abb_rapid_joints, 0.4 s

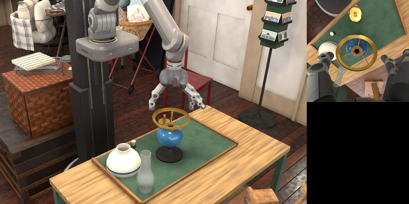R joints 12 37 9 96 -22 55 -65, 637 -53 255, 0 0 -100, 63 77 0, 143, tips 0 -85 176, 30 124 157, 0 82 178, -30 125 157. Torso joints 941. Camera 1496 -932 950, -65 59 -48, 66 75 2
MoveAbsJ [11.9,37.2,9.0,96.2,-22.1,54.9,-64.9], vmax, fine, tool0;
g_MoveTo 143.4;
Set_thumb [0.0,-84.9,176.4];
Set_index [30.3,124.2,157.2];
Set_middle [0.0,81.8,178.4];
Set_ring [-30.3,124.8,156.8];
Set_torso [941.2];

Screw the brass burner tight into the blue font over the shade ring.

MoveAbsJ [8.7,30.1,9.5,111.4,-19.6,45.6,-56.1], vmax, fine, tool0;
g_MoveTo 115.4;
Set_thumb [0.0,-72.4,176.4];
Set_index [30.3,124.6,156.7];
Set_middle [0.0,64.4,178.3];
Set_ring [-30.3,125.2,156.6];
